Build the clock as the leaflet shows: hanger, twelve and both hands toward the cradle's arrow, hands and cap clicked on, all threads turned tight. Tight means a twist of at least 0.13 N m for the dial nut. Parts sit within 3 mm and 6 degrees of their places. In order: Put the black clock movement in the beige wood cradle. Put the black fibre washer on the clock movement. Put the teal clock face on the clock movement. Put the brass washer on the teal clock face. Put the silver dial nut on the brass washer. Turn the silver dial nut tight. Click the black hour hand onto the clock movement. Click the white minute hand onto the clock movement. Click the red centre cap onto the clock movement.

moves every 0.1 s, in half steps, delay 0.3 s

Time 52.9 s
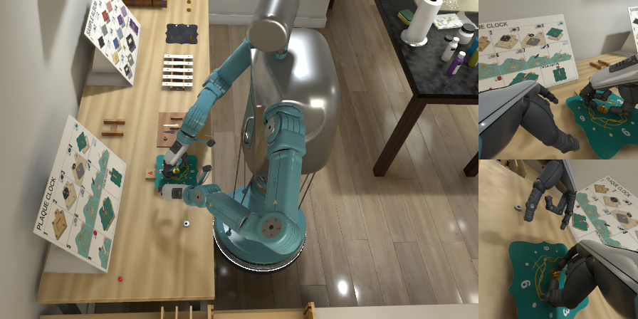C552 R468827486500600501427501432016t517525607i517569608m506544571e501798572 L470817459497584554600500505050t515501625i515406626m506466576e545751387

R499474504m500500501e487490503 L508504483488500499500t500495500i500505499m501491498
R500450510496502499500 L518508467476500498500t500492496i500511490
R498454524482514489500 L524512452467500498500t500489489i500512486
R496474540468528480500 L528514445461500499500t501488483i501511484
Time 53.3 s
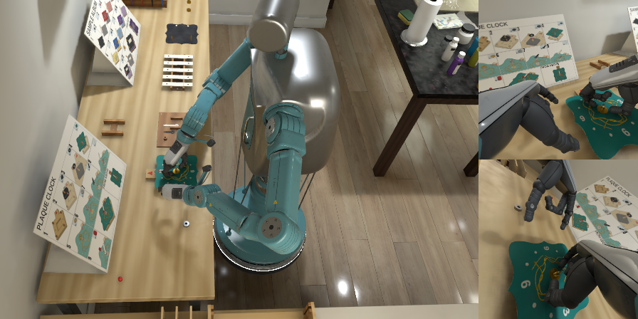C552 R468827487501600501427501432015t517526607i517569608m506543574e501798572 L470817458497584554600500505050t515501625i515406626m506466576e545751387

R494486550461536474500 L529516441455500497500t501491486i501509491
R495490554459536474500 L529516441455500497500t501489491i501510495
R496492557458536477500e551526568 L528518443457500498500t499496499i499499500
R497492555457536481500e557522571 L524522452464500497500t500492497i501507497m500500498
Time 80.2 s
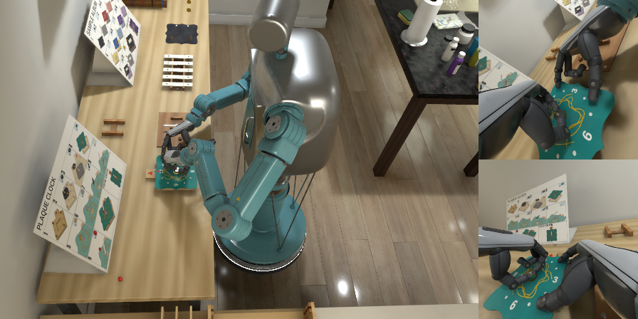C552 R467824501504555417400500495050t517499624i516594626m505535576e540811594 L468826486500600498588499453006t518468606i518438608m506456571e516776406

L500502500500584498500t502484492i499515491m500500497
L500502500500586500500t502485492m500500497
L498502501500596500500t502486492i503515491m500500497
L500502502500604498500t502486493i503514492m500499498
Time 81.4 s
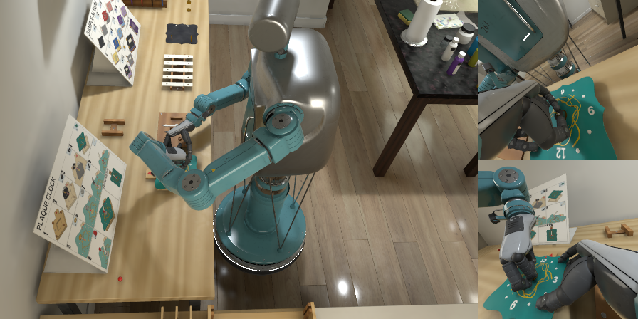C552 R467824501504555417400500495050t517499624i517594626m505535576e540811594 L468826486500600500411500455006t518468607i519439608m506455563e488762427

hold
hold
L500500498498502500500t500489495i501511494
L500500498500508500500t500494498i500506497
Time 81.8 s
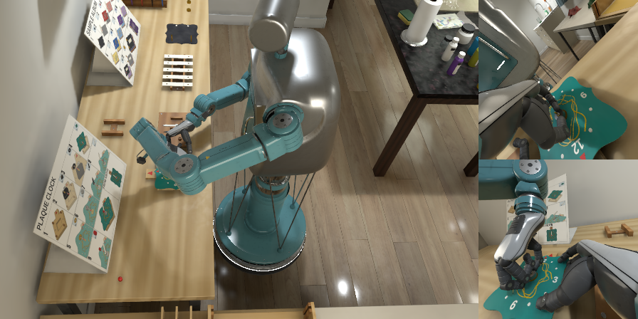C552 R467824501504555417400500495050t517499624i516594626m505535576e540811594 L469826486500600500400500499006t518468607i519439608m506455563e484761436

L500500500500512500500t501500500i501500500
L500502500500498500500t501501500i501499500
L500502500500472500500t500502500i501498500e506498483
L498502500500436500500t500503500i500498500
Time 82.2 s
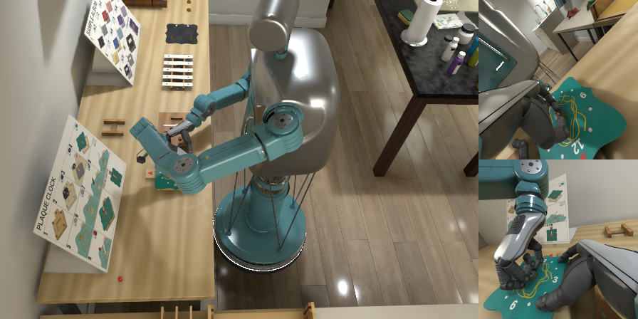C552 R467824501504555417400500495050t517499624i516594626m505535576e540811594 L469826486500600500400500502007t518469607i518439609m506455563e483761437

L498502500500408500500t500503500i500497500
L499500498500394500500e545506418
L499500498500390500500i500499500
L496500499502388500500t499499500i499499500m500501504
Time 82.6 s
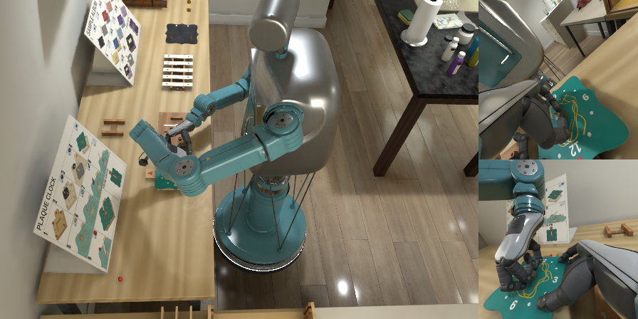C552 R467824501504555417400500495050t517499624i516594626m505535576e540811594 L468827486500600499402500481010t518471607i519437609m506455563e485761433

L496500499501390502500i499500499m500502507e562494422
L499500498501396502500m500501509
L500500498502402500500
L500500498502406500500m500499504
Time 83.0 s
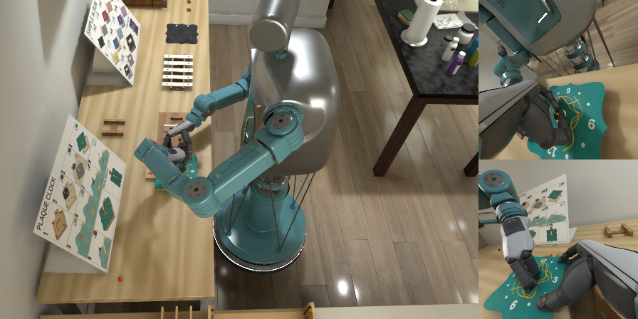C552 R467824501504555417400500495050t517499624i516594626m505535576e540811594 L468827486500600499445499416012t518472607i519435609m506456563e496762416

L500498500502410500500m500500503e550526471
L501500502502410500500m500500502e559564486
L500500500500402502500e563586505
L499500498500392502500
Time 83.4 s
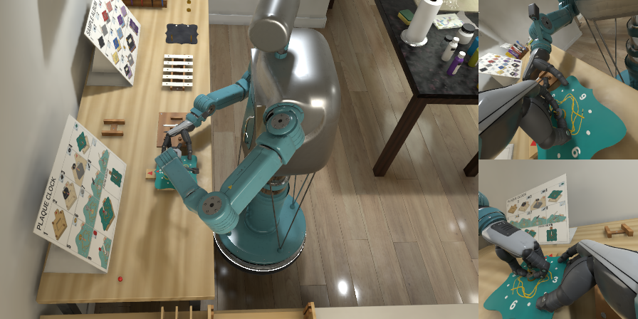C552 R467824501504555417400500495050t517499624i516594626m505535576e540811594 L468827486500600498516498401011t518471607i518435608m506457572e507760404

L499500498500388502500
L499500498500388502500
L499500498500388502500
L500500498498402501500
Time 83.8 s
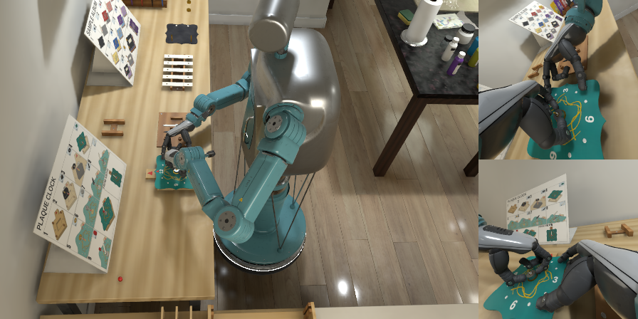C552 R467824501504555417400500495050t517499624i516594626m505535576e540811594 L468827486501600499577499436011t518471607i518435608m506457574e518775405

L502500500498442501500
hold
hold
hold
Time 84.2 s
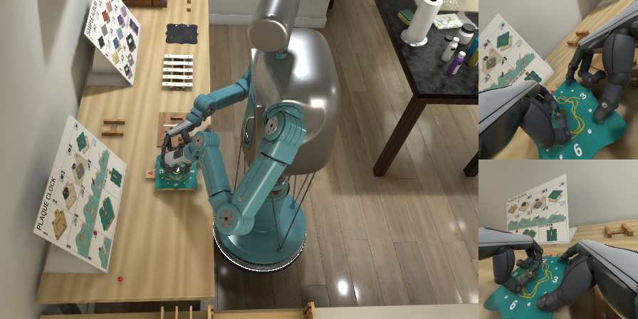C552 R467824501504555417400500495050t517499624i516594626m505535576e540811594 L468826485500600501600500510011t518471607i518435608m506457574e519791419

L500500500499508498500t500496500i500504500
L500500500499516498500t500495500i500505500
L500500500500520500500i500505500
L498502500500528500500t500498498i500502498e499478469
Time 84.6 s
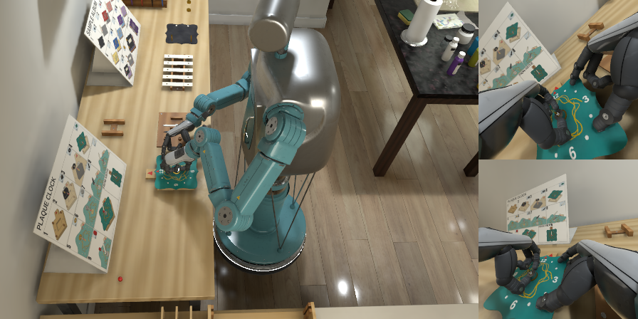C552 R467824501504555417400500495050t517499624i516594626m505535576e540811594 L468826485500600500598500518011t518471607i518435608m506457574e518793422

L498502500500558498500t501492495i502508495m500500497
L498502500500588498500t501486492i503514492
L500500500500604498500t501484492i503515492m500500497
L500502500502608499500t501483491i503516491m500500497
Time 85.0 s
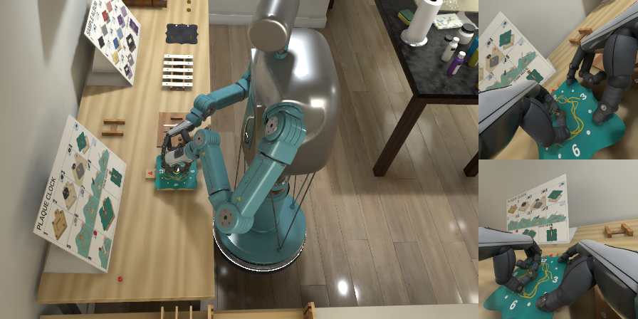C552 R467824501504555417400500495050t518499624i516594626m505535576e540811594 L468826485500600499600500503006t518469607i518438608m506457574e518790418

L500502502502606499500i503517491m500500497e476428463
L500502502502602499500m500500497e455422483
L500502500502596499500m500500497e447432499
L500502500502590499500
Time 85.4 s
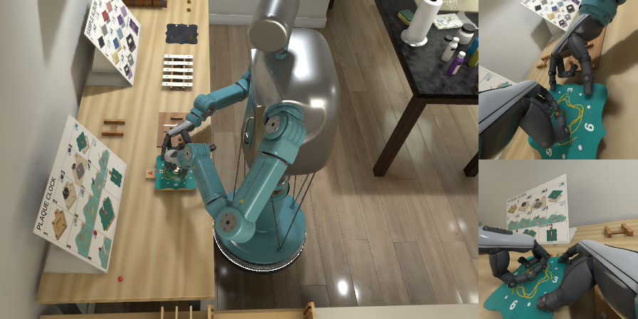C552 R467824501504555417400500495050t517499624i516594626m505535576e540811594 L468827486501600498577498436006t518468606i518438607m506457571e518776405

L500502500500592498500m500500497
L500502502500600498500
L500502502500606498500
L501502502500608500500t501484491i503516491m500499498
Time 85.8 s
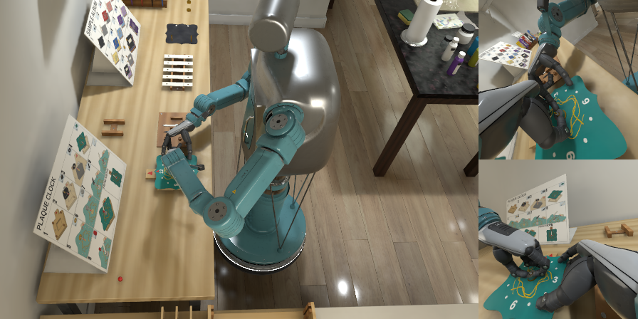C552 R467824501504555417400500495050t518499624i517594626m505535576e540811594 L468827486500600499517499401006t518468607i518438608m506457567e508763404

L501502502500608500500e438498576
L504502501500608498500
L504502499499606498500t502485492i497513492m500499499
L504502499498606500500i494512492e458488578
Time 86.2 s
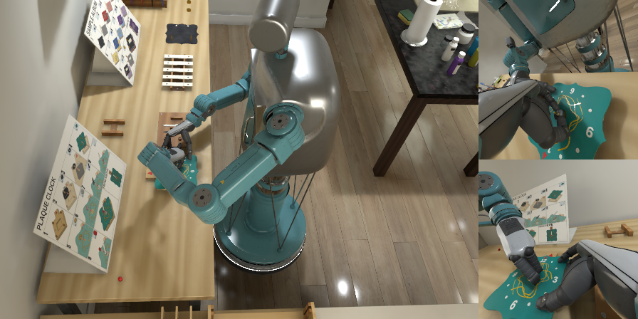C552 R467824501504555417400500495050t518499624i516594626m505535576e540811594 L468827486500600499444500417006t518468607i519438608m506456564e497764416

L502502499498584500500t504486493
L502500500498542500500i497512493
L502502500t502487493
Li503512493
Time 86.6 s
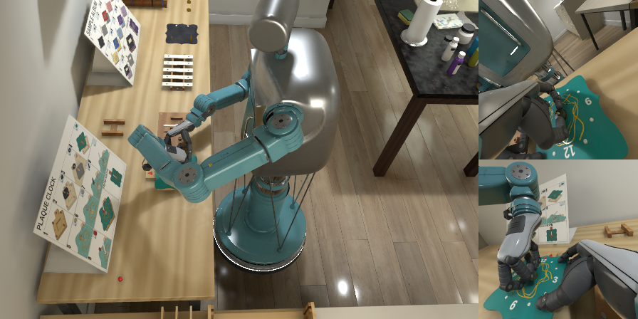C552 R467824501504555417400500495051t517499624i517594626m505535576e540811594 L468827486501600500402501481006t517468607i523439608m506455563e486763433

hold
L500502500500504500500t500493497i501506497
L500502498500512500500t500499500i499500500
L500502498500506502500t500501500i498499500
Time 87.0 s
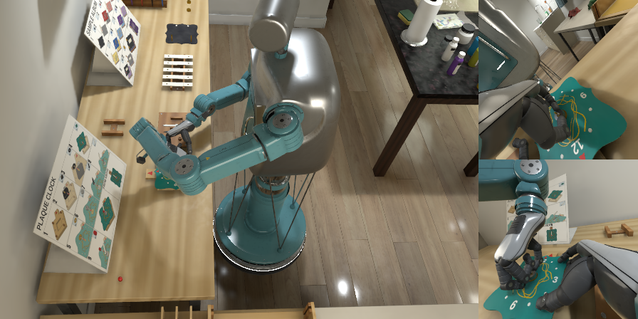C552 R467824501504555417400500495051t517499624i516594626m505535576e540811594 L469826486501600500400501500007t519468607i518439608m506455563e484762437

L500502500500488502500t500502500i499498500
L500502500500456500500t500503501i499497500
L500502500500420500500
L498502500500398500500t500502500e538508427
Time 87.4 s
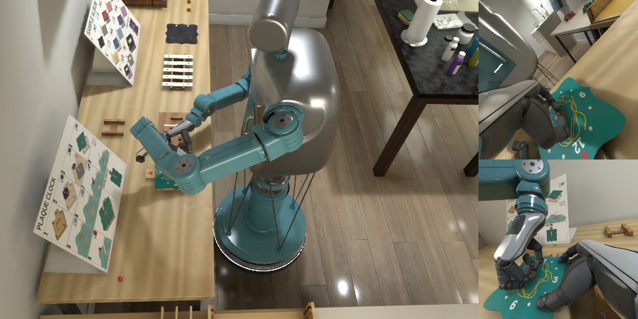C552 R467824501504555417400500495051t517499624i516594626m505535576e540811594 L469826486500600500400500504008t519469607i518438608m506455563e484762437

L496500499500390500500
L498500500500388500500m500500501
L499500498500390500500t499499500m500501505e561498418
L499500498500394502500t499499500m500502507
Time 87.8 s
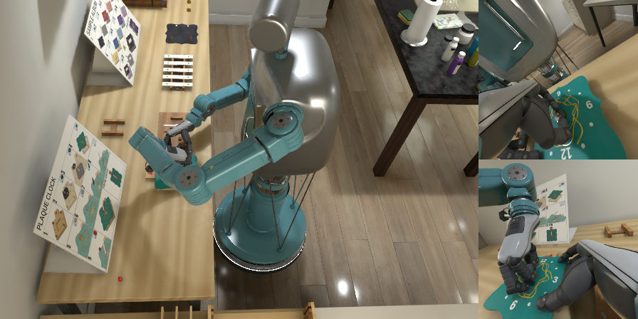C552 R467824501504555417400500495051t517499624i516594626m505535576e540811594 L468827486500600499411500454012t519472608i517435608m506455563e489764427

L499500498501398502500m500502508
L499500498501402502500t499500499m500500506
L502500500502404500500m500500504e554514466
L501500502502406500500e562548482
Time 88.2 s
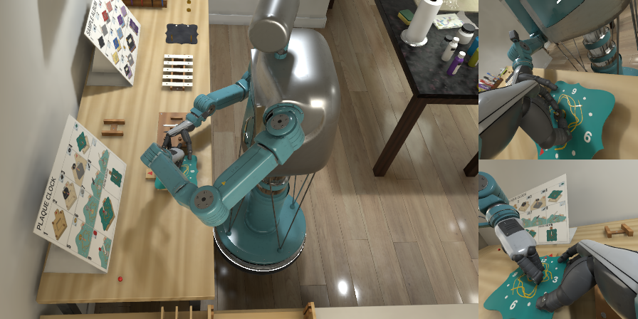C552 R467824501504555417400500495050t517499624i516594626m505535576e540812594 L468827486501600498472498404011t518472607i517435608m506456567e501764411

L502500500501400502500m500500502e567580502
L499500498500392502500e557586520
L497498497500388502500
L497498497499388504500
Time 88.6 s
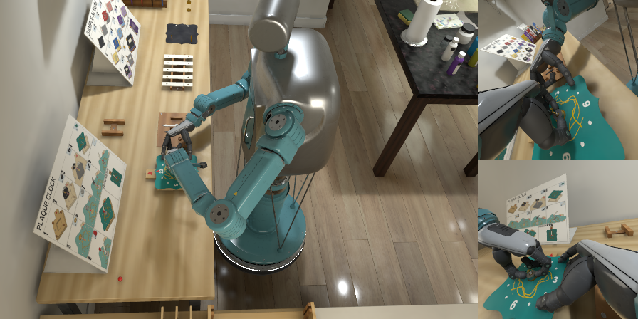C552 R467824501504555417400500495050t517499624i516594626m505535576e540811594 L468827486501600499541498409011t517472606i517435608m506457573e513767403

L499500498497390503500
L500500500498394501500
L502500500498430501500
L502500500498472501500
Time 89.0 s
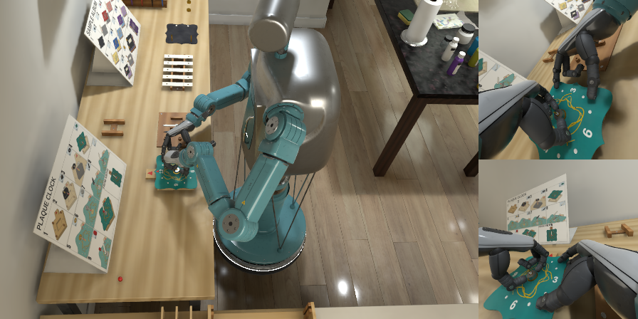C552 R467824501504555417400500495050t517499624i516594626m505535576e540811594 L468827485501600500594499467011t517472606i517435608m506457574e521785410

hold
hold
L500500500499508498500t500498500i500503499
L500500500500516498500t501495500i501505500
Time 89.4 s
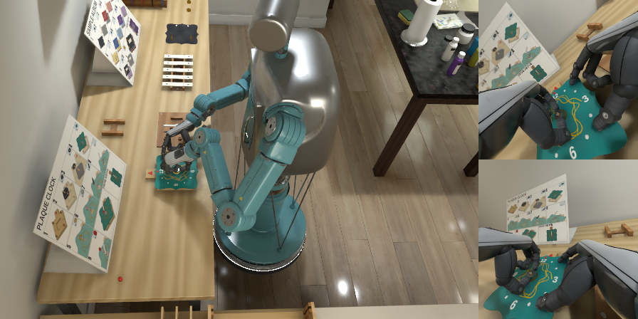C552 R467824501504555417400500495050t517499624i516594626m505535576e540811594 L468827485500600500598500518011t517472606i517435608m506457574e521795424

L498500500500520500500i501505500e497484477
L498500500500528500500t500496500i500501500
L498502500500558500500t500499499i500503498m500500499
L500502502500588498500t501492495i502510494m500500497
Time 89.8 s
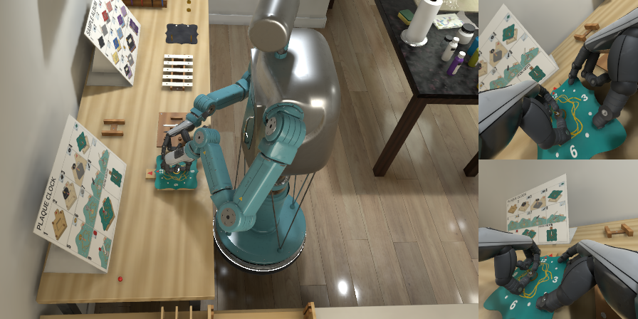C552 R467824501504555417400500495050t517499624i516594626m505535576e540811594 L468827485501600500599499512008t517470606i518437608m506457574e521794422

L500502500500604498500t501486492i503516491
L500502500502606499500t501484492i503516491m500500497
L500502500502604499500t501483492i504517491m500500497
L501502502502604499500m500500497e453428480
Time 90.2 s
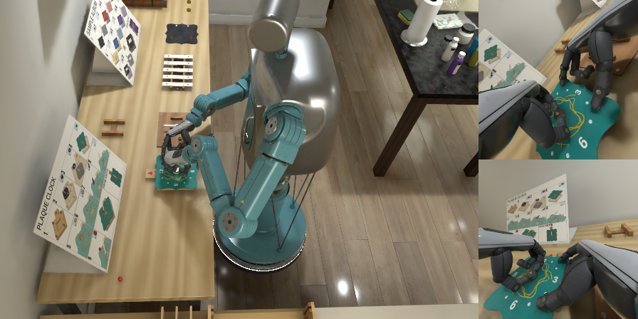C552 R467824501504555417400500495050t517499624i516594626m505535576e540811594 L468827486501600499596499471006t518468606i518438608m506457573e521786412

L501502502502600499500m500500497e437424495
L498502500502596499500t502484492m500500497
L498502500502598499500
L500502502500604498500t501485492i503516491m500500497e441498549
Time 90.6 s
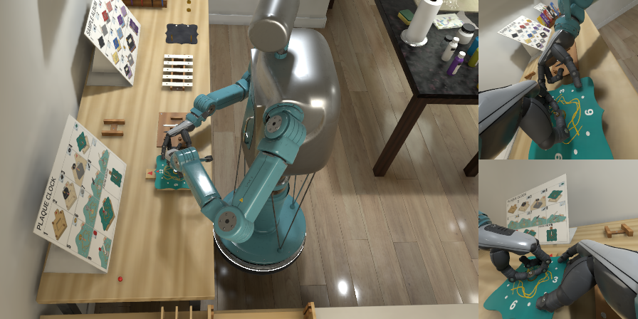C552 R467824501504555417400500495051t518499624i516594626m505535576e540811594 L468827486500600498548498412006t517468606i518438608m506457569e515771404

L501502502500606498500t501486492i503515491m500500497
L501502502500608498500t501486493
L504502501500608498500t502487494i497513492m500499498
L501502502500608500500e443492581
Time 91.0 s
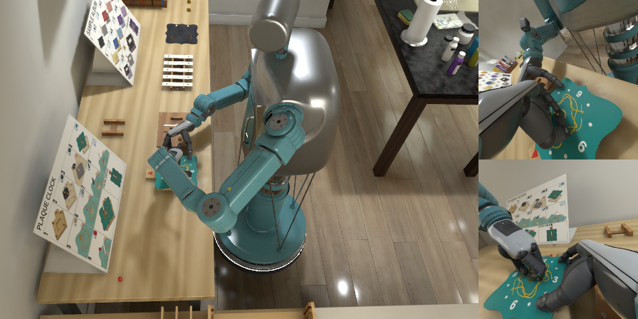C552 R467824501504555417400500495050t517499624i516595626m505535576e540811594 L468827486500600499477499403006t518468606i519439608m507457566e503765410

L501502502500606500500m500499499e446480579
L502502500500606500500t502488494
L502502500498576500500
L502502500498534500500t501488494i503513493
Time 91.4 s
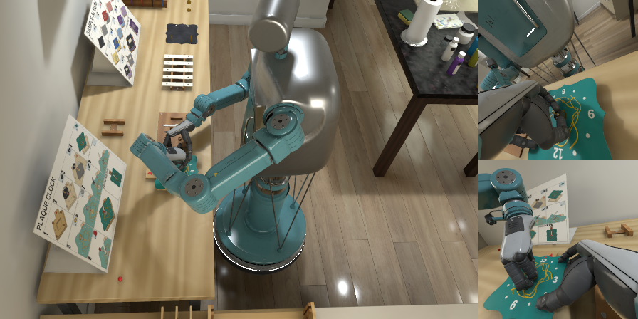C552 R467824501504555417400500495051t517499624i516594626m505535576e540811594 L468827486500600500414500448006t518468606i518438608m507456563e490765425

hold
hold
L500502498498506500500t501492496i501508495
L500502498498512500500t500498499i499502499
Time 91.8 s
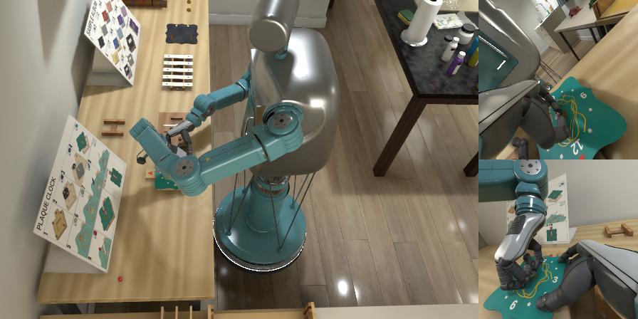C552 R467824501504555417400500495051t518499624i517594626m505535576e540812594 L469827486501600500400501499007t519469607i518439608m506455563e484763436

L500502500500498500500t500501500i499499500
L500502500500472500500t500502500i499498500
L500502500500436502500t500503500i499498500e519502457
L498502500498406501500t500503500i499497500
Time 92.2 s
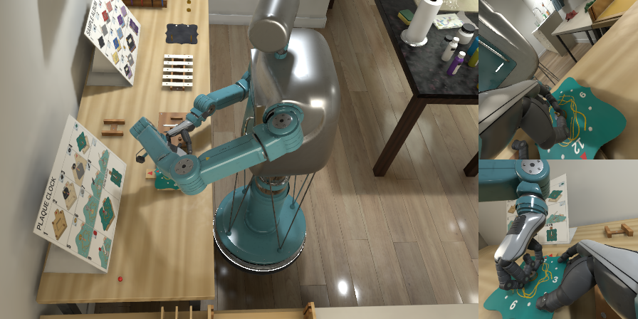C552 R467824501504555417400500495051t518499624i517594626m505535576e540811594 L469827486501600499400501504007t518469607i519439608m506455563e484763437

L499502498500392500500i500498500
L499502498500390500500t500502500e553506416
L498500500500390502500t500499500m500501505
L498498500500390502500m500501506
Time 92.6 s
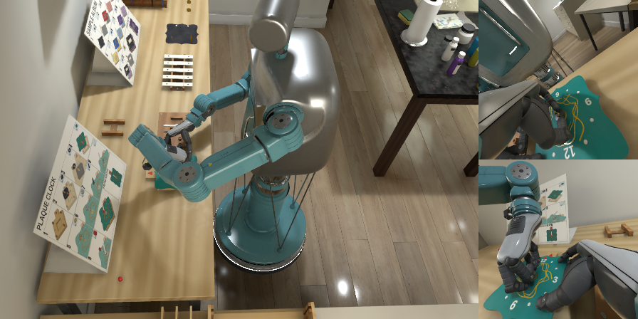C552 R467824501504555417400500495051t517499624i516594626m505535576e540811594 L468827486500600499407500463011t518472607i518436609m506455563e488763429

L499498498502390500500i500500499m500500506
L499500498502394500500m500500506
L500500500501398502500m500500505e563520460
L500500502501402502500t499500500m500500504e567552477
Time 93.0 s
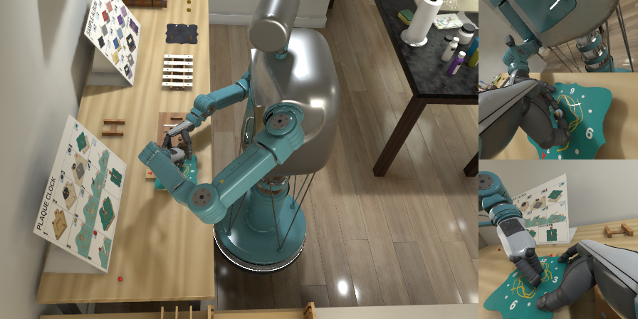C552 R467824501504555417400500495051t517499624i517594626m505535576e540811594 L468827486501600498463498407011t518472607i518435609m507456567e500764412

L500500500500400502500e572578499
L499500498500394502500e563586520
L499498498499390504500
L499498498499388504500
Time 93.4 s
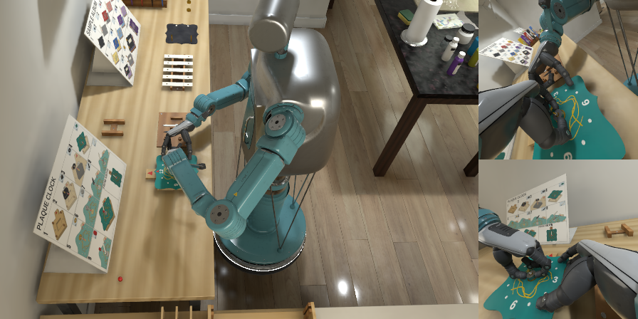C552 R467824501504555417400500495050t518499624i517594626m505535576e540811594 L468827486501600499537498407011t518471607i518435608m506456573e513768404

L496498499499388504500
L498498500497388503500
L500498500498416501500
L502500500498460501500
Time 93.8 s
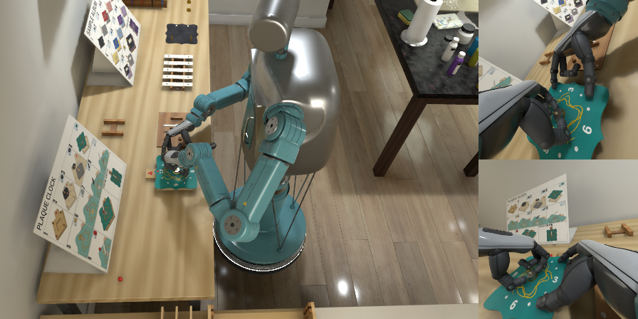C552 R467824501504555417400500495050t517499624i516594626m505535576e540811594 L468827485502600500592498461011t517471607i518435608m507456574e523785411

L500500498
hold
hold
hold
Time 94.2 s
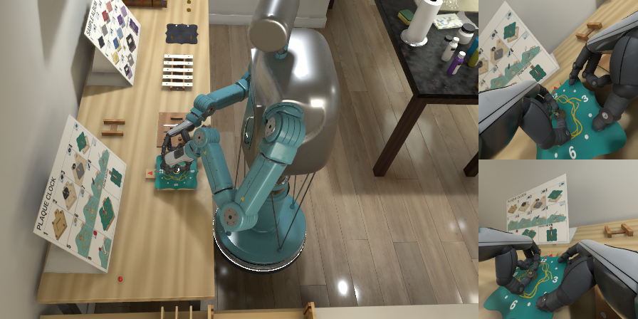C552 R467824501504555417400500495051t517499624i516594626m505535576e540811594 L468827486501600500598499518011t517471607i518435608m507456574e523797425

L500502500502508500500t500496500i500503500
L500502500502516500500t500495500i500505500
L498500500502520500500
L498500500500528500500t500499499i500502499
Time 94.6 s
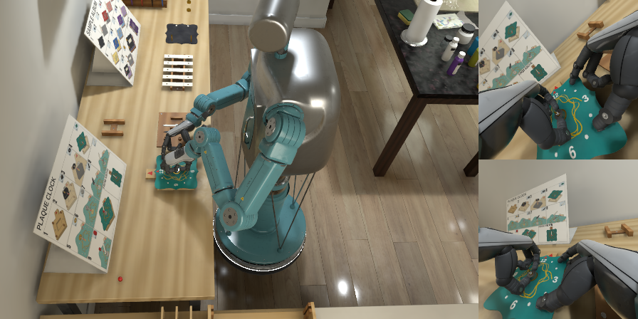C552 R467824501504555417400500495050t517499624i516594626m505535576e540811594 L468827485500600499598500518011t517471607i518435608m507456574e522797426

L498502500500562500500t501492495i502508495m500500498
L498502501500596500500t502486492i503514492m500500497e498430417
L500500500500610498500t502484491i503515491m500500497
L500500502502612499500t502483491i503517491m500500497
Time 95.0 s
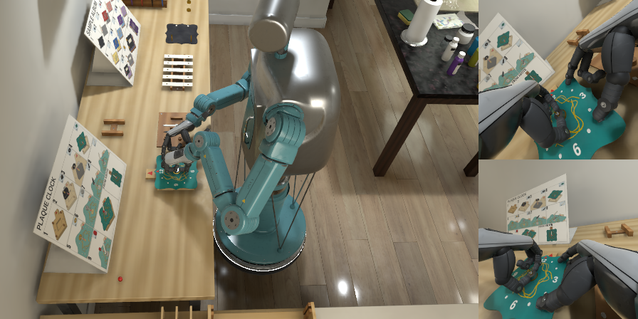C552 R467824501504555417400500495050t518499624i517594626m505535576e540811594 L468827486500600500600500497007t517469607i518438608m507456574e523795421

L500500502504608499500m500500497
L500500502502600500500t501483491m500500497e459442484
L500500502502596500500m500500497
L500500502500598498500
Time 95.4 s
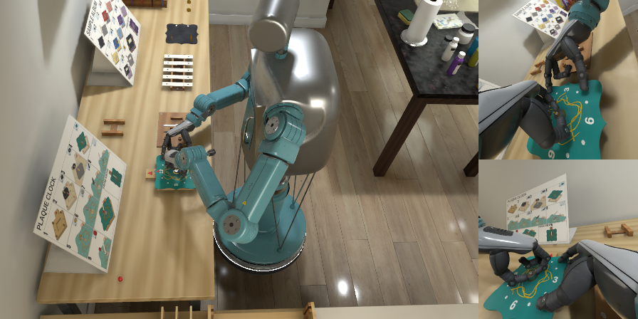C552 R467824501504555417400500495051t517499624i516594626m505535576e540811594 L468827486500600499567499426006t518468606i518438608m507456570e521779406

L500500502500602498500t501484492i503516491m500500497
L501500502502608500500
L503500503502612500500t501485492i502515491m500500497
L506502501500616500500i497513492m500499498
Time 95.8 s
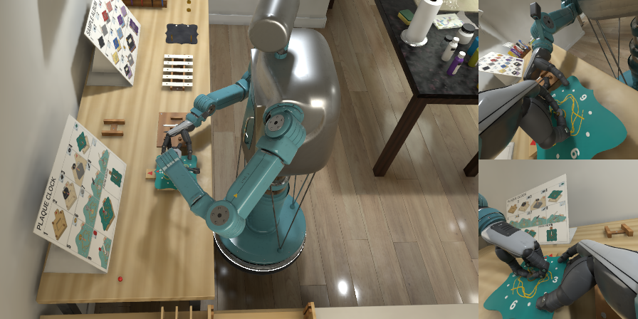C552 R467824501504555417400500495051t517499624i516594626m505535576e540811594 L468827486500600499501499400006t518468607i518438608m507456566e511771406

L504502501500598500500t503486492
L504500501500554500500t505487493i493510493m500499499
hold
L500502502498502500500t504488493i500512493
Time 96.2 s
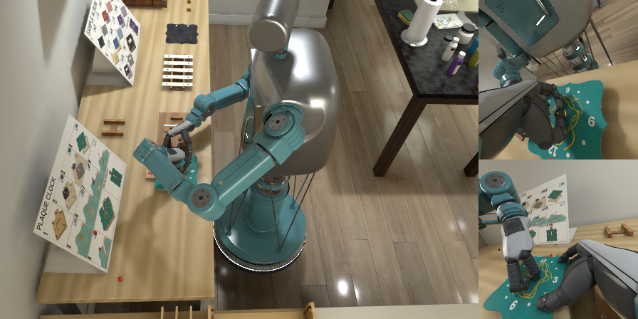C552 R467824501504555417400500495051t517499624i516594626m505535576e540811594 L468827486500600501427501431005t515468607i525440608m507455563e497771420

Li501511493
Li501511494
L500502500500502502500t501493496i500507496
L500502500500510502500t500499500i501501500
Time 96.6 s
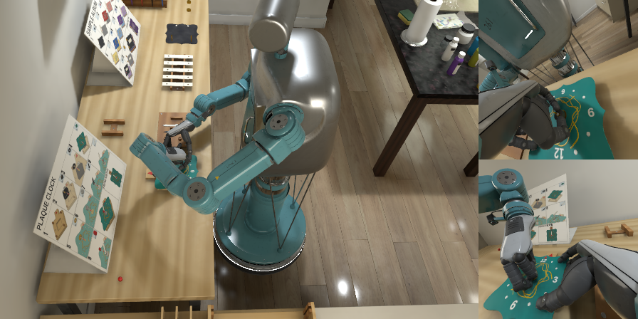C552 R467824501504555417400500495051t517499624i516594626m505535576e540811594 L468827486501600501418501443007t518468607i519439608m507455563e494770425

L500502500500508500500t500501500i501499500
L500502500500490500500t499502500
L500502500500460500500t499502500i500498500
L498502500500422500500t499503500i500497500e542502444
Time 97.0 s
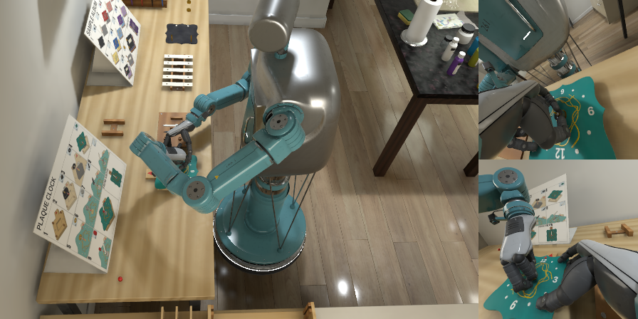C552 R467824501504555417400500495051t517499624i516594626m505535576e540811594 L468827486500600500416500446007t519469607i519438608m507455563e493770426

L499500498500394500500
L499500498500382500500
L499500498500382500500i499500500m500501504
L499500498502386500500t500499500m500501506e568508449
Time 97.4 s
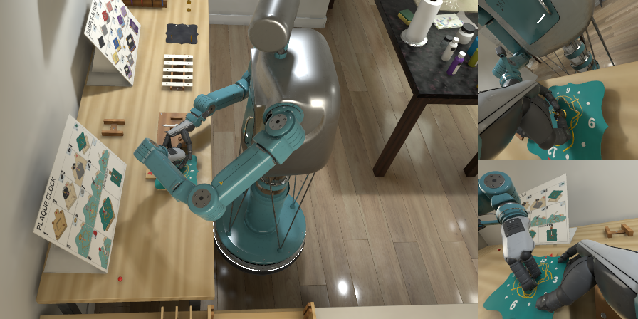C552 R467824501504555417400500495051t517499624i516594626m505535576e540811594 L468827486500600500444500417012t518472607i519435608m507455563e498771420

L500498500502390500500e576542475
L502498500502388500500i499500500m500500506e586582509
L500500498500382502500m500500505e576592533
L497502495500378502500m500501505
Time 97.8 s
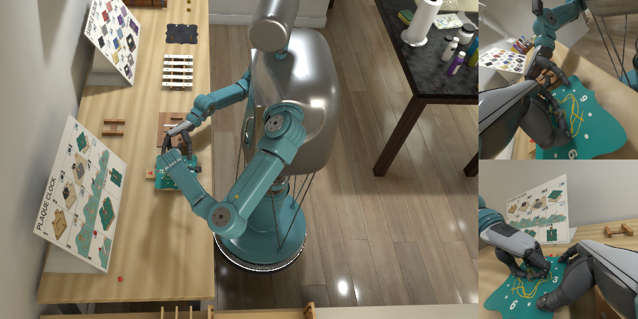C552 R467824501504555417400500495051t518499624i516594626m505535576e540811594 L468827486501600499525499403012t518472607i518435608m507456567e512772406

L495498497500378502500
L499498498498378501500
L500498498498390501500
L502500500498432501500
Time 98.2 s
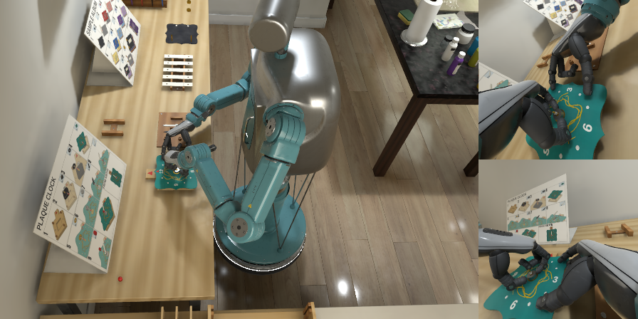C552 R467824501504555417400500495051t517499624i516595626m505535576e540811594 L468827486501600501590499456011t518471607i518435608m507457573e527789411

hold
L500500498498496501500
hold
hold
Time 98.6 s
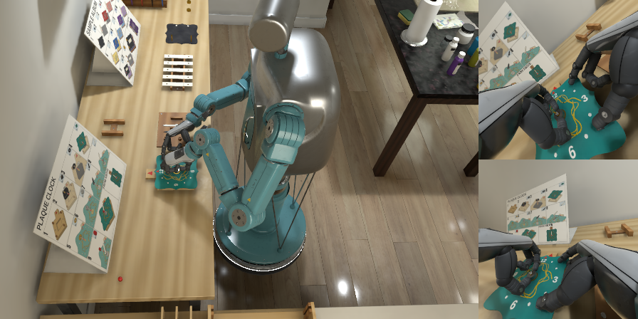C552 R467824501504555417400500495051t517499624i516595626m505535576e540811594 L468827486501600501598499518011t518471607i518435608m507457574e529802430

L498500500498508500500t500497500i500504500
L496500499498516500500t500495500i501505500
L496500499500520500500i501505500
L498500500500528500500t500498498i500503498
